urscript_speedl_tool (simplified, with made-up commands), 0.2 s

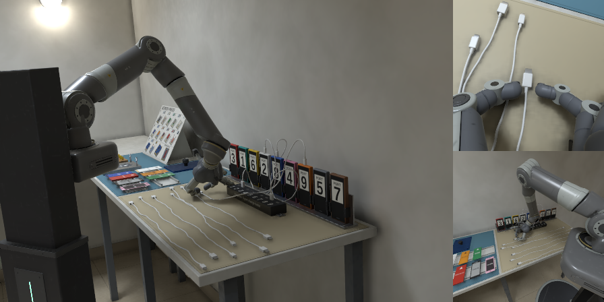R -136 520 1866, -27 74 62, 84 -14 53, 18, tips 0 -22 158, 30 125 157, 0 20 160, -30 123 159. Base. Camera 537, -1 19 98, 100 7 0

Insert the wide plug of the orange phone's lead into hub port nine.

speedl(in_tool([-0.013, -0.004, 0.030, 0.00, 0.00, 0.00]), a=5)
rq_move(224)
set_thumb([0.000, 0.000, 0.000])
set_index([0.000, 0.000, 0.000])
set_middle([0.000, 0.000, 0.000])
set_ring([0.000, 0.000, 0.000])
set_base([0.000, 0.000, 0.00])
